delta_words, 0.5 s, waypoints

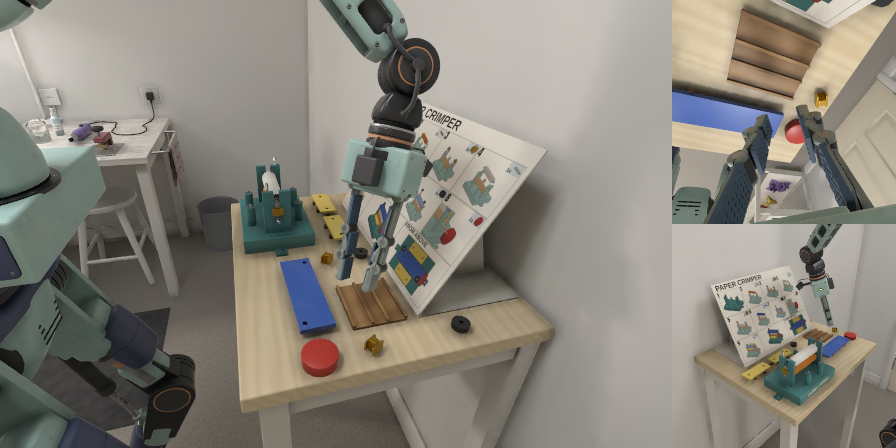R 40 310 414, -19 94 -28, 79 -2 -61, 34. Base. Camera 399, 1 49 87, 100 -2 0

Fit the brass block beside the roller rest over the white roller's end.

R right 27 down 26 near 61 tipaway 8 cw 8 tipright 6 B500500500
